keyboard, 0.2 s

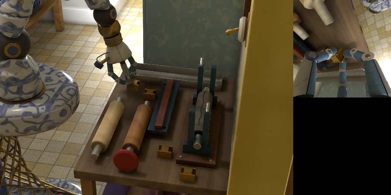R -71 788 1313, 25 97 -4, -30 12 94, 23, tips 0 -23 147, 11 6 142, -19 13 147. Base. Camera 840, 0 55 84, 100 0 0

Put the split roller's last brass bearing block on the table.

> f6 x15
